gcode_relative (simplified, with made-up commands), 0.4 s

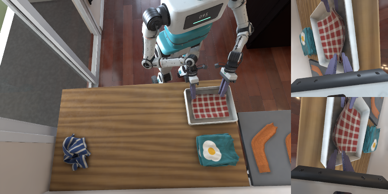R 437 -107 849, 63 -8 -77, 74 -23 63, 20. L 495 74 849, 55 -31 -77, -74 24 -63, 20. Base. Camera 656 -465 1899, -30 5 -95, 36 93 -7

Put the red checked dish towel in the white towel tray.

T1 G91 G1 X-24.0 Y4.8 Z28.0
T2 G91 G1 X-22.3 Y10.8 Z27.3
